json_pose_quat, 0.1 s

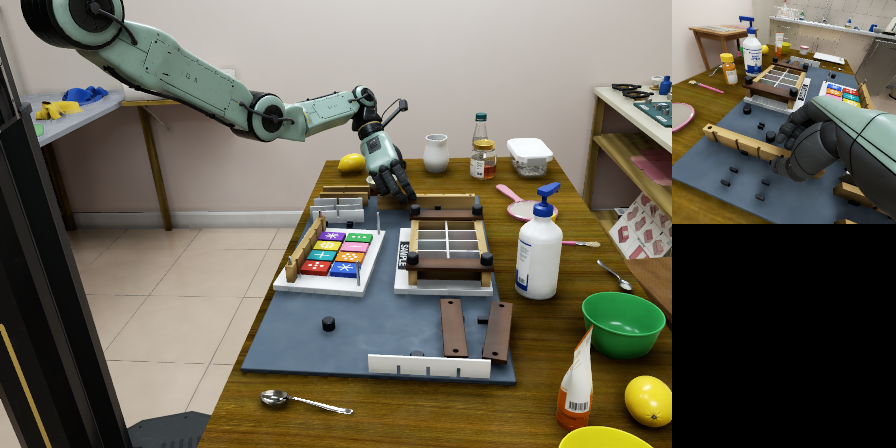R 683 252 54, 44 -16 -89, -33 -94 0, 24, tips 19 34 149, 31 78 150, 8 77 150, -14 48 80. Base. Camera 306 -961 577, 14 89 -43, 98 -19 -7
{"arm": {"position": [0.683, 0.252, 0.054], "rotation": [0.042, 0.957, -0.164, 0.235], "gripper": 0.024, "thumb": [0.019, 0.034, 0.149], "index": [0.031, 0.078, 0.150], "middle": [0.008, 0.077, 0.150], "ring": [-0.014, 0.048, 0.080]}, "base": [0.000, 0.000, 0.000]}

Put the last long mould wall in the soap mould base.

{"arm": {"position": [0.688, 0.250, 0.044], "rotation": [0.040, 0.957, -0.164, 0.235]}}
